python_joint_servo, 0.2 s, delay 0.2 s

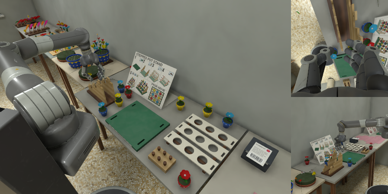R joints -68 83 -81 88 53 95 -2, 630 250 241, 4 -3 -100, 71 -70 5, 32, tips 0 -29 176, 30 26 178, 0 26 178, -30 26 178. Torso joints 927. Base. Camera -200 -419 856, 72 28 -63, 31 -95 -6
arm.servo_j([-1.194, 1.456, -1.416, 1.530, 0.933, 1.650, -0.035])
arm.gripper.move(0.032)
arm.move_thumb(0.000, -0.029, 0.176)
arm.move_index(0.030, 0.026, 0.178)
arm.move_middle(0.000, 0.026, 0.178)
arm.move_ring(-0.030, 0.026, 0.178)
torso.move(0.927)
base.move(0.000, 0.000, 0.000)

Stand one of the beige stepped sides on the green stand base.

arm.servo_j([-1.128, 1.501, -1.346, 1.324, 0.959, 1.579, -0.129])
arm.move_thumb(0.000, -0.028, 0.176)
arm.move_index(0.030, 0.027, 0.178)
arm.move_middle(0.000, 0.027, 0.178)
arm.move_ring(-0.030, 0.027, 0.178)
